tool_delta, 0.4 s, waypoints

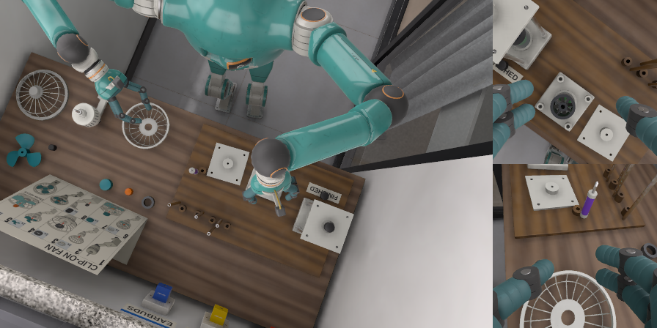R -316 895 222, 54 64 -55, -53 -25 -81, 36, tips 0 -27 146, 12 26 147, -12 26 147. L 63 770 -25, 8 94 -33, -98 0 -22, 71, tips 0 45 146, 12 -44 147, -12 -43 146. Base. Camera 1086, 0 100 7, 100 0 0

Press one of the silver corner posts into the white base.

R470534518489493456501t500500500i500500501m500500501 L500500500500500500501t500500500i500500500m500500500 B500500500
